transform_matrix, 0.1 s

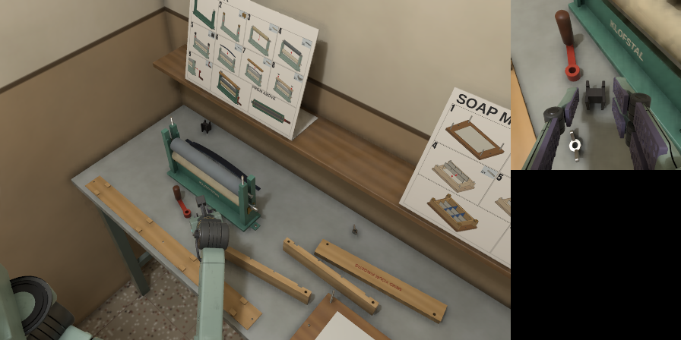R 689 167 858, 17 72 -68, 97 -24 0, 40. Base. Camera 440 -553 1911, 34 57 -75, 84 -54 -2
matrix: 0.162 0.972 0.173 0.689 0.656 -0.237 0.716 0.167 0.737 -0.003 -0.676 0.858; gripper: 0.040
base: 0.000 0.000 0.000

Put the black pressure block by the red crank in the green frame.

matrix: 0.162 0.971 0.176 0.692 0.655 -0.239 0.716 0.174 0.738 -0.001 -0.675 0.849
